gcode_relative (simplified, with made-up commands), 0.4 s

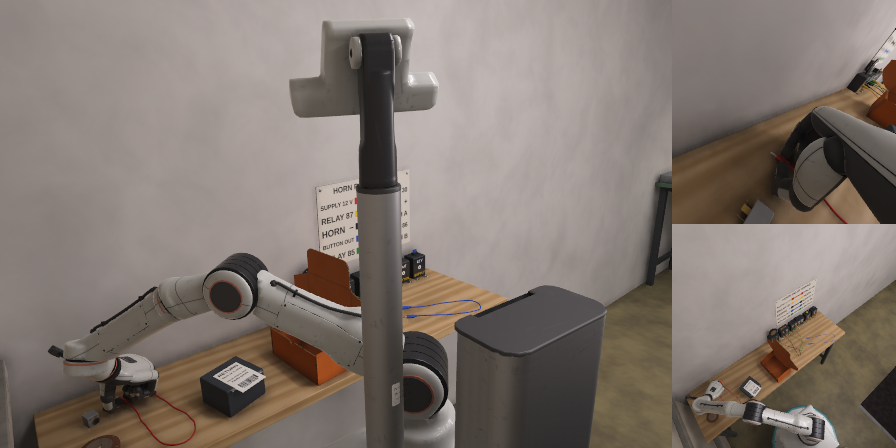R 699 438 -3, 24 16 -96, 58 -82 1, 0, tips 25 50 154, 26 81 157, 9 61 105, -14 57 94, -30 56 84. Base. Camera -486 475 761, 82 -49 -28, -53 -85 -5

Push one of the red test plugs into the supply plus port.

G91 G1 X0.0 Y0.0 Z0.0 A0.0 B0.0 C0.0 S0.5
M100 (thumb) 3.8 23.3 -13.6
M100 (index) 4.5 -20.8 -15.5
M100 (middle) 0.4 -0.9 -4.6
M100 (ring) 0.1 0.0 -3.4
M100 (little) 0.2 0.5 -3.8
